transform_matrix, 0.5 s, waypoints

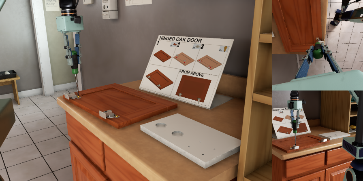R 293 465 193, 1 -2 -100, -79 -62 0, 31. Base. Camera 319 -657 378, 20 93 -29, 98 -22 -3
matrix: 0.616 -0.788 0.011 0.293 -0.788 -0.616 -0.017 0.465 0.020 0.002 -1.000 0.193; gripper: 0.031
base: 0.000 0.000 0.000

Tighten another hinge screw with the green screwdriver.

matrix: -0.467 -0.884 0.005 0.291 -0.884 0.467 -0.017 0.468 0.013 -0.012 -1.000 0.191; gripper: 0.022
